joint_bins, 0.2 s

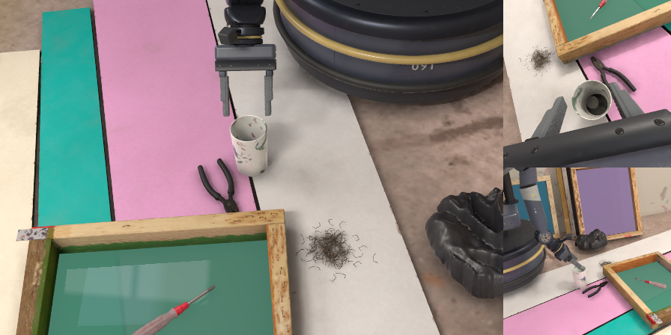R joints -43 80 91 -55 -33 -167, 348 400 166, 3 64 -77, 100 -5 0, 68. Torso joints 23. Camera 269 1363 1116, 6 -65 -76, -100 0 -7

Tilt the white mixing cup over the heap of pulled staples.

128 128 128 130 127 126 250 128
